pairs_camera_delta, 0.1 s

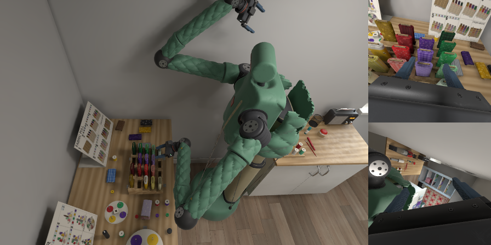R 408 -567 1196, 78 27 57, 42 -89 -16, 110. L -186 210 1496, -91 31 28, -3 -72 69, 70. Base. Camera 1462, 10 -64 -76

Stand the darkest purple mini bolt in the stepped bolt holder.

R: position x=-1 y=-1 z=+1 | L: position x=+3 y=-37 z=+8 rotation rx=-13.9 ry=+6.5 rz=+6.0 | base forward=+0 left=+0 turn_left=+0.0
